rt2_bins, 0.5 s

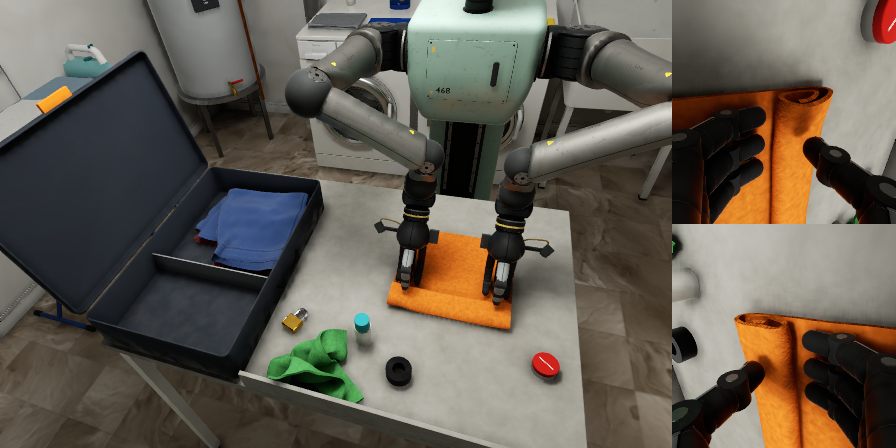R 525 -59 35, 57 0 -82, -82 -1 -57, 29, tips 0 -24 145, 23 22 146, 0 23 146, -23 23 147. L 517 144 38, 56 0 -83, 83 0 56, 29, tips 0 24 145, 23 -22 146, 0 -23 146, -23 -23 146. Base. Camera 1142 62 853, -65 -30 -70, -32 94 -10

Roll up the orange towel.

0 109 128 136 128 168 126 197 128 128 128 128 128 128 128 128 128 128 128 128 109 129 136 130 168 130 197 128 128 128 128 129 127 128 129 128 128 128 128 128 128 128
